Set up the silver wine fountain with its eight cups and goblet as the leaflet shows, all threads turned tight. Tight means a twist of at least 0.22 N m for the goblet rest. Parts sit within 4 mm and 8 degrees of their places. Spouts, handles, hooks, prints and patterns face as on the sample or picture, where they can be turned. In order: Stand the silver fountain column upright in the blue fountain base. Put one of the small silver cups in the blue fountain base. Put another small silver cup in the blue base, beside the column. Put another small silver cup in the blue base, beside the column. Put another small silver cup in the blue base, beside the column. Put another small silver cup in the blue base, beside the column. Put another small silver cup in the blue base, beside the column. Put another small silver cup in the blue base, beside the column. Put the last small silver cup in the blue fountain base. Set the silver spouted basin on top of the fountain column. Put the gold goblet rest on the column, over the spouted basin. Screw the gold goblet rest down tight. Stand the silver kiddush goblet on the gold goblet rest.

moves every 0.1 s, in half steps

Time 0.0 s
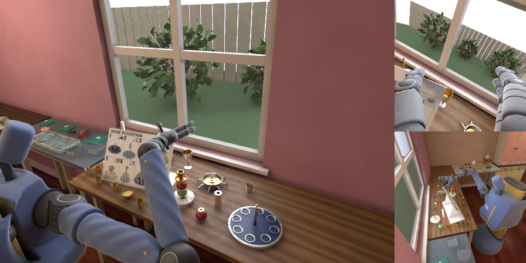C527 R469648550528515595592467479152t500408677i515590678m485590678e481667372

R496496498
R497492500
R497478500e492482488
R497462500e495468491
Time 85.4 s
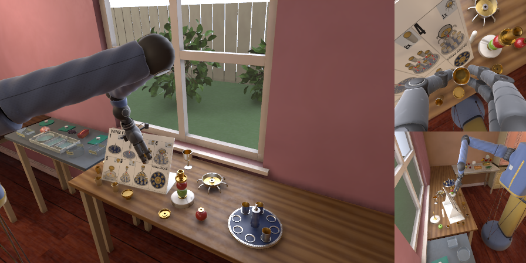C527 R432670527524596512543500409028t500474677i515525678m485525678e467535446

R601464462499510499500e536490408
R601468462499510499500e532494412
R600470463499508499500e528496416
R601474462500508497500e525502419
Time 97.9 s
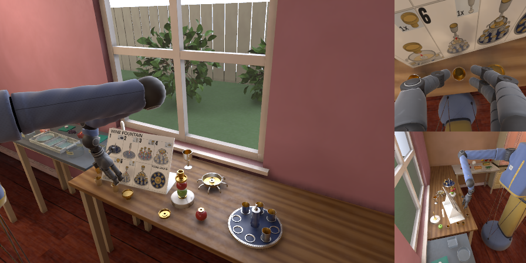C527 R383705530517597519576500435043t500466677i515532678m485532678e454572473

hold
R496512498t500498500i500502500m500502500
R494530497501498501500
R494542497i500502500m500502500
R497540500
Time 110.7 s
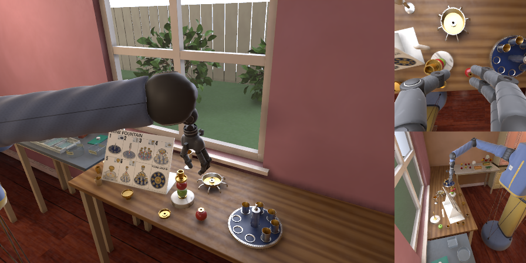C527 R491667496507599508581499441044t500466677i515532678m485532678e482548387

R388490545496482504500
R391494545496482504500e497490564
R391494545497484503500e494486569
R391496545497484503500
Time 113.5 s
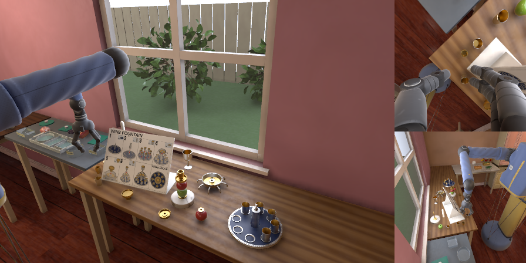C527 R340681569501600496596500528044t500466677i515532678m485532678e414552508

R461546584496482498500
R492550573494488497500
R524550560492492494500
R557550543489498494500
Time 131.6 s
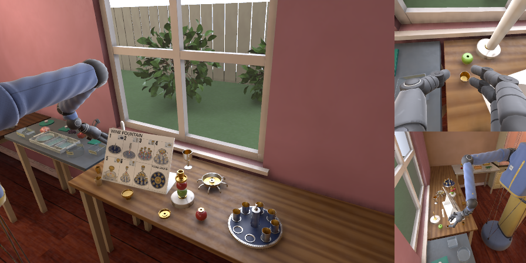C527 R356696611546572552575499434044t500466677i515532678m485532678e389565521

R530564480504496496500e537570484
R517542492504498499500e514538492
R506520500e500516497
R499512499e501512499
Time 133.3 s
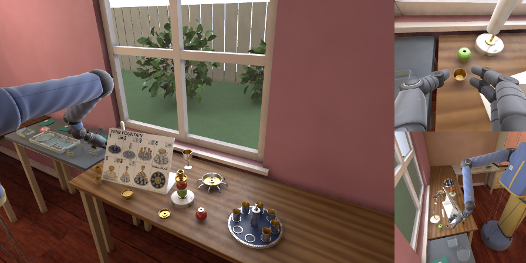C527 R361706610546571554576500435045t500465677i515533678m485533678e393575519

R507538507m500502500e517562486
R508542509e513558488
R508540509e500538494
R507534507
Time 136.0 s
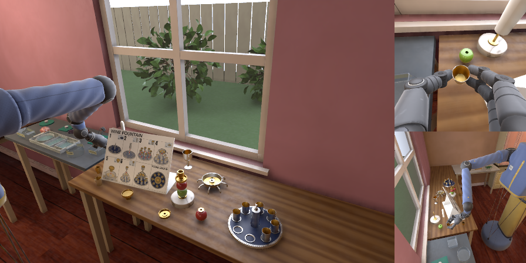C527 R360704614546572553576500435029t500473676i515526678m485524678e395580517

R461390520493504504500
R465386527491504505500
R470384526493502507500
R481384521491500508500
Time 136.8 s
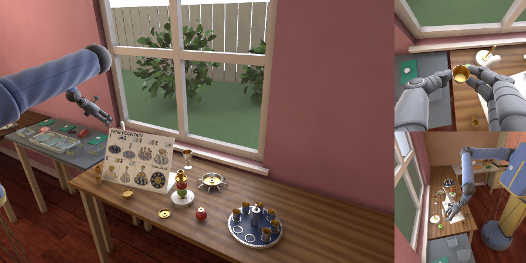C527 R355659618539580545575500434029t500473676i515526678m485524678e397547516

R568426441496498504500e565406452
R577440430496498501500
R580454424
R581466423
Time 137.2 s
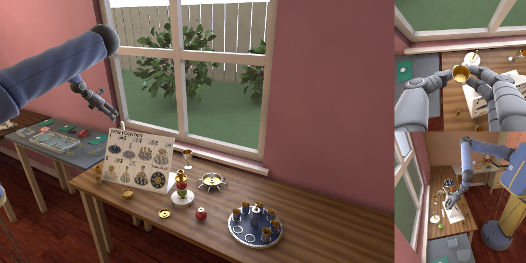C527 R370646605537582544576500435029t500473676i515526678m485524678e413530505

R584474420499500501500
R584480420
R583484419500502500500
R583490419500504497500e575488428
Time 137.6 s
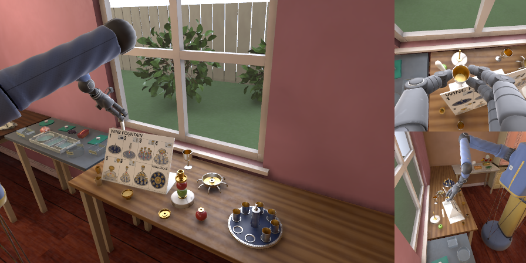C527 R386641591536582544577501436029t500473676i515526678m485524678e432525489

R583496419500504497500e570490428
R581502420500506497500
R581504420501506499500
R584510420501508499500
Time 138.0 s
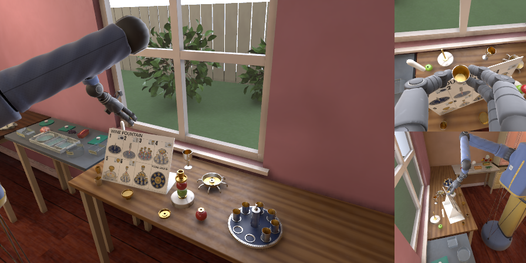C527 R406642572539581544574501433029t500473676i515526678m485524678e446524473

R584514420501510499500e561510422
R581518423502510496500
R580518424502508496500
R581520423500508497500
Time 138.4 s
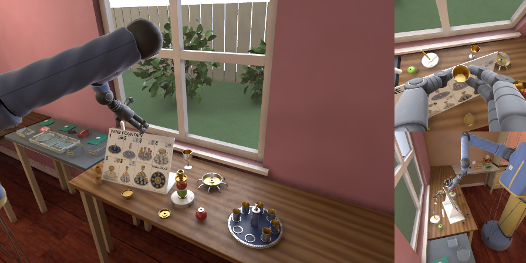C527 R424645555543579543570501429029t500473676i515526678m485524678e459526457

R583522422501510499500e562540405
R583520424503508497500e561544398
R583522424502508496500
R583520424500508497500
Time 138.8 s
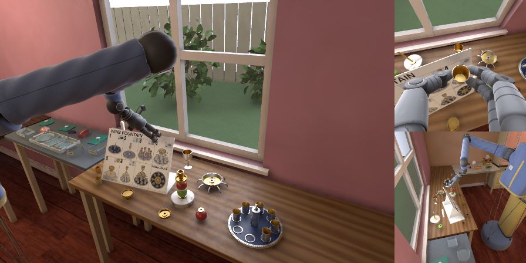C527 R442650539547578542566501425029t500473676i515526678m485524678e470533437

R581522426501506499500
R583522424501506499500e542534375
R584522423502506496500e534534376
R583522424502506496500e527536380
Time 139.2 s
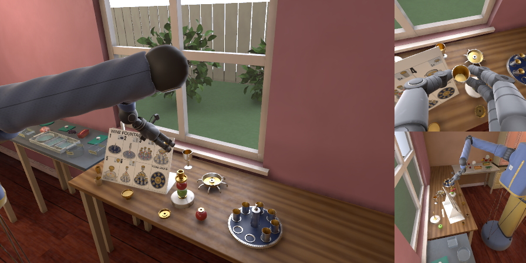C527 R461656524549577540562501422029t500473676i515526678m485524678e478540413

R581526426e523542373
R580528424501504499500e518542370
R580528424503506497500e510544372
R578532426503506497500e505568366
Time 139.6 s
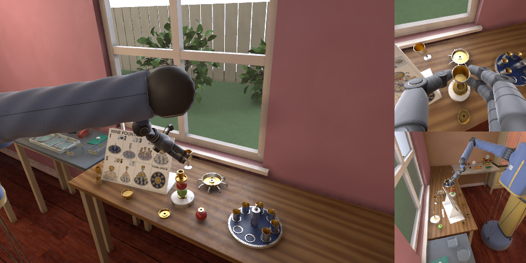C527 R478662508552576539559501420029t500473676i515525678m485524678e482547388

R577536424501506499500
R577538424501506499500
R574538427503504497500
R573540426503504497500
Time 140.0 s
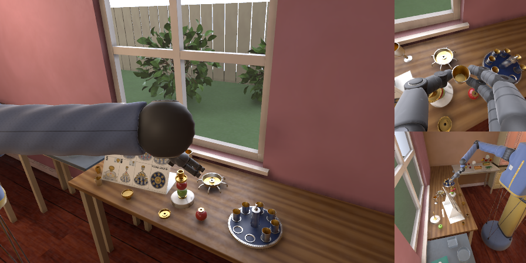C527 R495671492554575538556501417029t500473676i515525678m485524678e481558364

R574540424503506497500e480526406
R574540424503506497500
R574540427503506497500
R574542424501506499500
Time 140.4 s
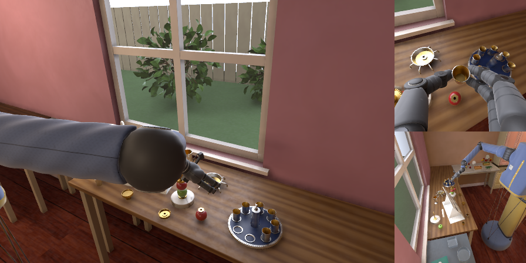C527 R512680477557574536553501415029t500473676i515525678m485524678e477564347

R574542424501504499500
R571546427501504499500
R570554428503504497500
R564564437502502496500
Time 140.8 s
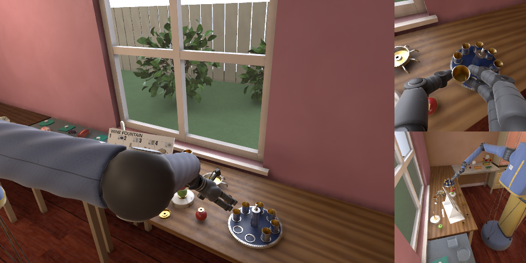C527 R528690462559573535550502413029t500473676i515525678m485524678e473567336

R552572445502500496500i500498500m500497499
R533570466503500497500e509508521
R513564482503500497500
R501542499
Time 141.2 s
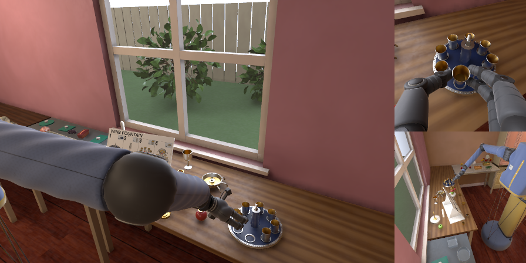C527 R536705454560571536550502413029t500473676i515526678m485524678e474570338

R494526497
R494508500e503510509
R494502500e500514503
hold
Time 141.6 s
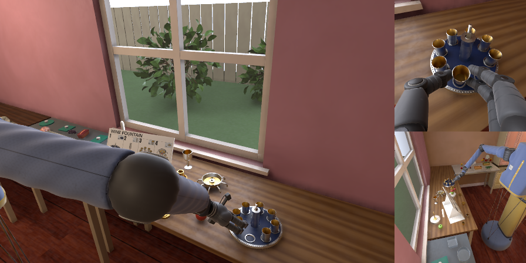C527 R536709453561571536549502413029t500473676i515526678m485524678e474572339

hold
hold
R497496500
R497498500
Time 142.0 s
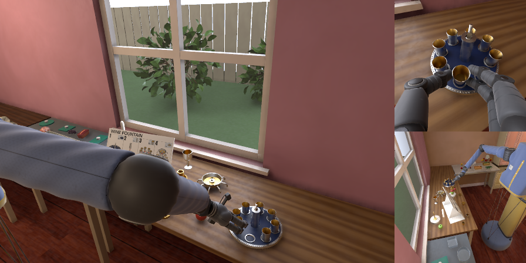C527 R536709453561571536550502413029t500473676i515526678m485524678e474572339

R497508500497500500500
R497518503494500497500
R497518503e507514521
R497512500e503516511
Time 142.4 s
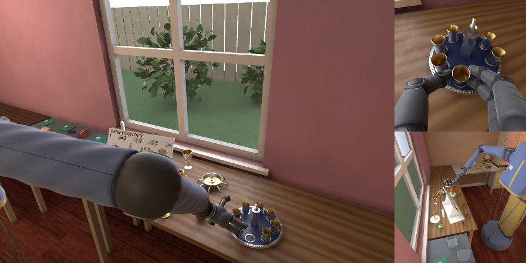C527 R536713454561571534550499413029t500473676i515526678m485524678e475573343

R497506497e501508504
Re501506504
hold
hold
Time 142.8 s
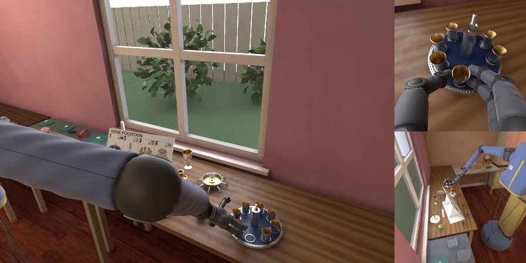C527 R536714454561571534550499413029t500473676i515526678m485524678e475574342

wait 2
Rt500503499m500498499
Rt500501500i500499500m500499500
Rt500499500i500501500m500501500
Rt500498500i500502500m500502500
Rt500496500i500504500m500504500
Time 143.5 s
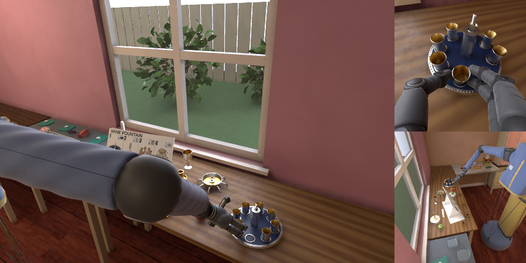C527 R536714454561571534550499413032t500472677i515527678m485526678e475574342

Rt500495500i500505500m500505500
Rt500495500i500505500m500506500
hold
hold
hold
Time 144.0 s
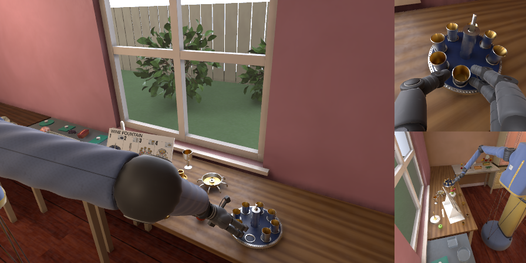C527 R536714454561571534550499413043t500466677i515533678m485532678e475574342

hold
hold
R494482497
R489466494
R485452493
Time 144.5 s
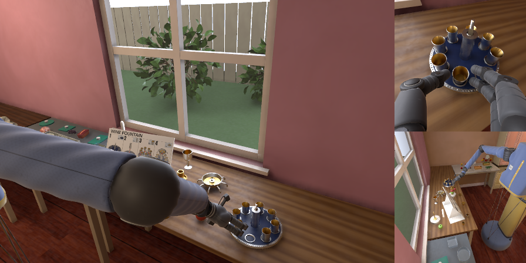C527 R535710453561571534550499413044t500466677i515533678m485532678e474574340

R476448495
R460444505499500501500
R439446517498500504500
R417454532498496504500
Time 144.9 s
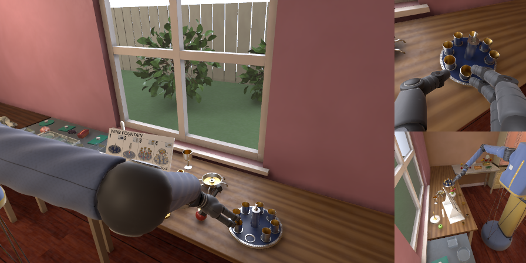C527 R528700454561572534550499413044t500466677i515533678m485532678e472571333

R403466540497492503500
R395480547497488503500
R394488548499488501500e512500530
R395492547500486503500e512496536
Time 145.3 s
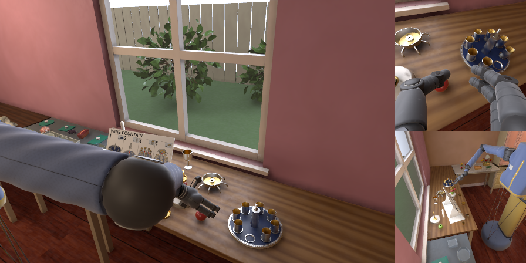C527 R507696463557573537556499417044t500466677i515533678m485532678e473571336

R395490550500486503500e513500537
R397492548499486501500e513508540
R394494548499486501500e516508546
R395494547499486501500e516506551
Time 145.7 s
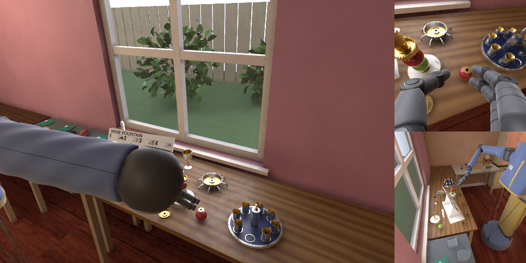C527 R483695475552574543565499424044t500466677i515533678m485532678e476572345

R395492550500486503500e517504556
R395492550500486503500
R397492548499486501500
R397494548499486501500
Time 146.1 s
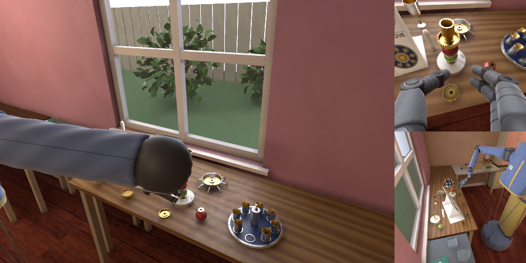C527 R462694485546575547572499431044t500466677i515533678m485532678e480573359

R395494550499486501500e515510582
R395494550499486501500e513510589
R395492550499486501500e510512592
R394494548499486501500e504512601
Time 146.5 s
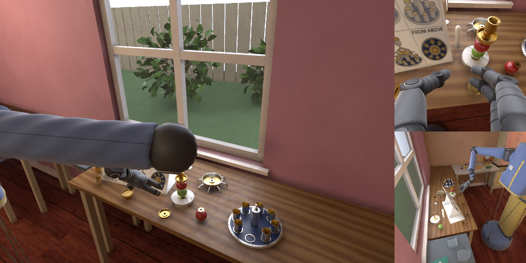C527 R440693495541576551579499438044t500466677i515533678m485532678e482576379

R395492550500486500500e503512605
R395494550499486501500e497510616
R395494550499486501500e491510621
R395492550499486501500e482508627
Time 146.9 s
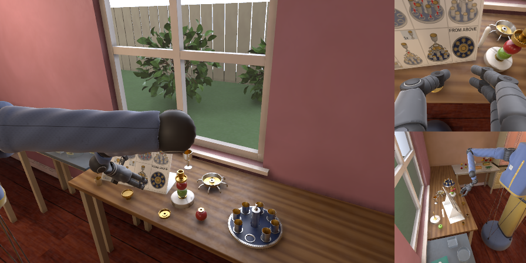C527 R421693505535576554584499446044t500466677i515533678m485532678e481578405

R395492550500488500500e477514632
R395492550500488500500e467514636
R393494549500486500500e455512636
R394496548499486501500
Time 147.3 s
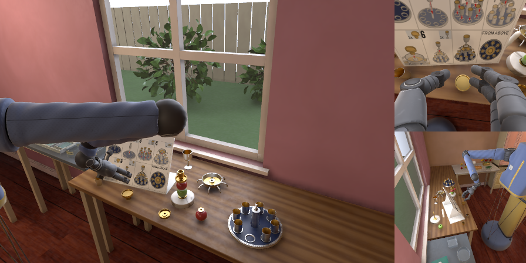C527 R397692517529576558590500456044t500466677i515533678m485532678e474581435

R394496548499488499500
R394496548499488499500
R393496549500486500500e432508614
R394500548500486500500e434510599
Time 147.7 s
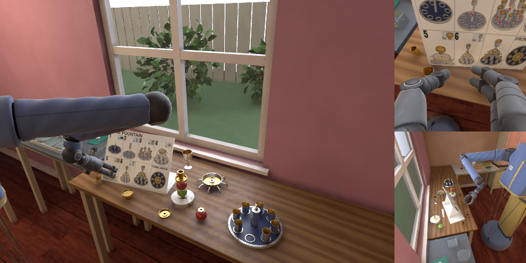C527 R376692527523577560593500464044t500466677i515533678m485532678e460584463

R395504547500488500500e432516592
R401518550500488500500
R410532547500488500500
R437540538500492500500
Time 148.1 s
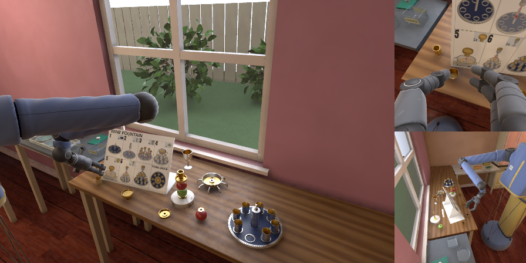C527 R357698538518577561596500472044t500466677i515533678m485532678e445589480

R461542526500494500500
R484534512
R493520504
R497508500
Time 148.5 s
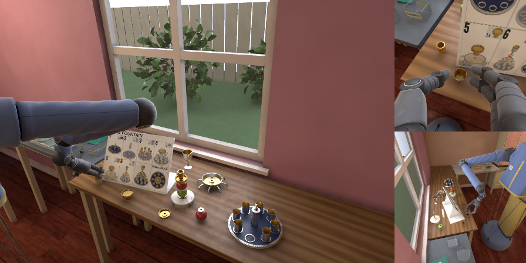C527 R354704541517577562596500474044t500466677i515533678m485532678e443595481

hold
hold
hold
R500510503t500498500i500502500m500502500
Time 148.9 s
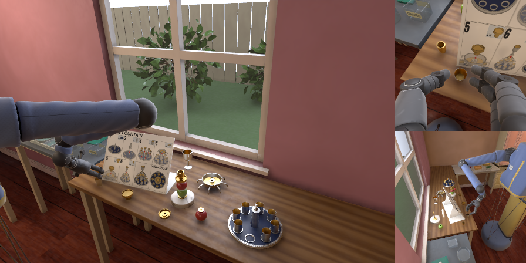C527 R354705541517577562597500474044t500466677i515533678m485532678e443595481

R503524506
R503536506m500502500
R501540507
R498540507
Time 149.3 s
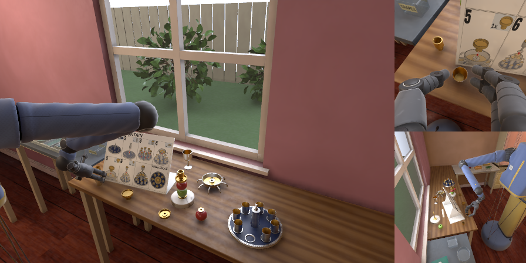C527 R355713543517577562596500474047t500464677i515535678m485534678e444598479

R500534506
R498522504501500501500
R499510501
R497502500
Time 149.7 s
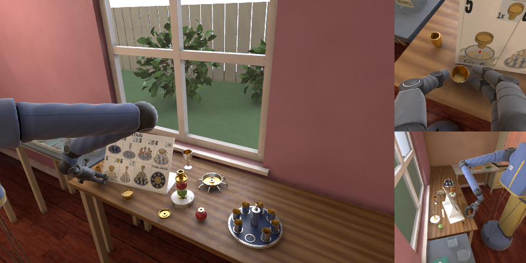C527 R355718544517577562596500474048t500464677i515535678m485534678e444598479

R497500500
R497500500
hold
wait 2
Rt500508500i500491500m500491500
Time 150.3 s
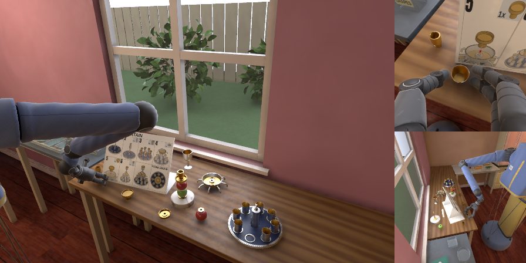C527 R355718544516577562596501474048t500464677i515535678m485534678e444598479

Rt500512500i500487500m500487500
Rt500505500i500496500m500497500
Rt500504499i500497499m500497499
Rt500503499i500497499m500498499
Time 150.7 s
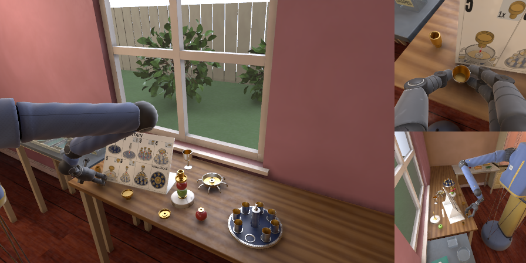C527 R355718544516577562596501474032t500472677i515527678m485527678e444598479

Rm500496499
hold
hold
R499478499
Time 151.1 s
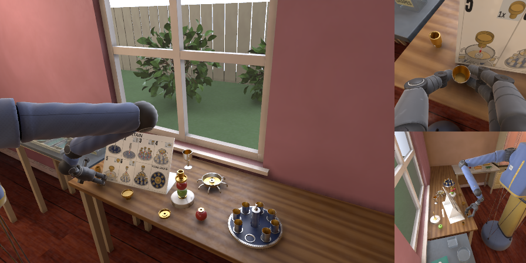C527 R355718544516577562596501474029t500474676i515525678m485524678e444598479

R503458494500502500500
R523442484500506500500
R545438471499512499500
R569446462500518497500e533486466
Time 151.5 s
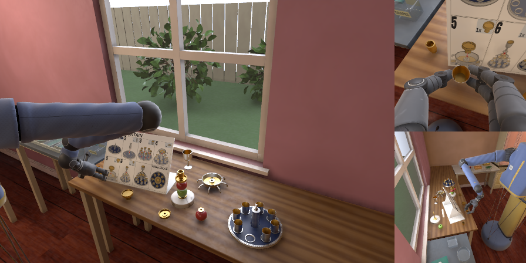C527 R361708540519577561595501470029t500473676i515525678m485524678e448596475

R583460454500522497500e536482463
R592474449500524500500e539480452
R595482449500526500500e543486443
R598488446499526499500e538486442
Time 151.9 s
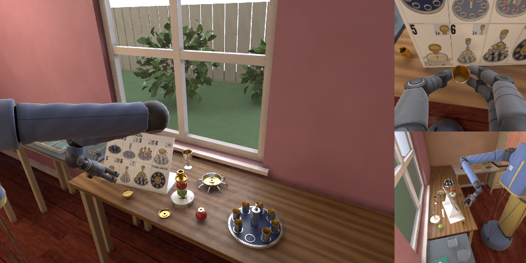C527 R380702530528577558589502455029t500473676i515525678m485524678e457592465

R596490445500526497500e535462458
R596492445500526497500e531446468
R596488447499526499500e535448456
R596490447499524499500
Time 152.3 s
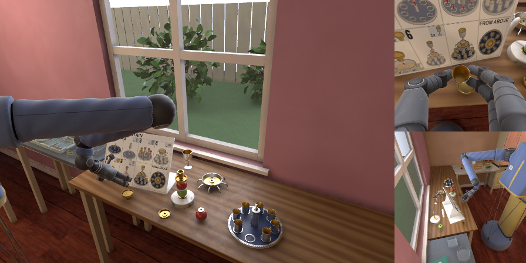C527 R403700517539577551579501438029t500473676i515525678m485524678e464584456

R596490445499524499500
R596490445499526499500
R595490446499526499500e535478420
R593490447500526497500e536480416
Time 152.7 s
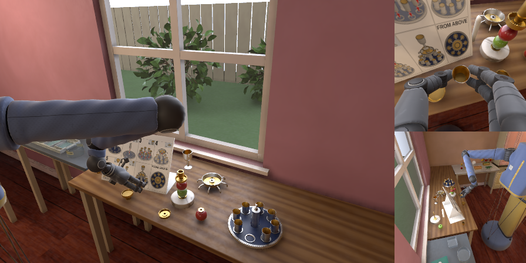C527 R424699506547577543567501425029t500473676i515525678m485524678e472579439

R593490447500524497500e532480409
R593492444499524499500e531482402
R595492446499526499500e529484403
R595490446500526497500e525484404
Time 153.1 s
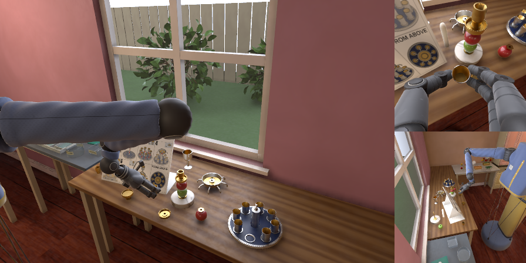C527 R445697494555577534552500415029t500473676i515525678m485524678e479575420

R593490447500524497500e521490403
R592492446500524500500e516498391
R593490447500526500500
R596486447500526497500
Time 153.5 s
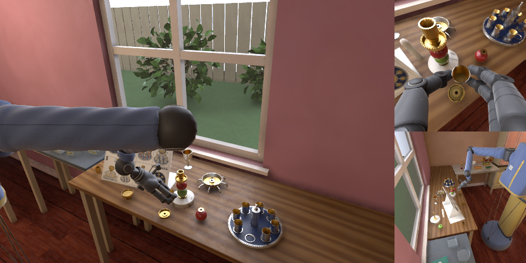C527 R465696483560577524536501407029t500473676i515525678m485524678e482573401

R595490449500526497500
R596490450500526497500
R596490450500524500500e501484425
R597490452500524500500
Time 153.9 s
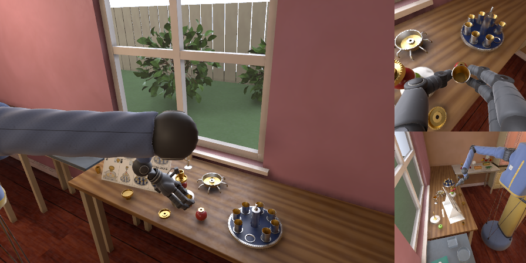C527 R487695472563576512519500402029t500473676i515525678m485524678e483571386

R597490452500526500500
R597490452500526497500
R597490452500526497500e498494458
R599492453499526499500e498494469
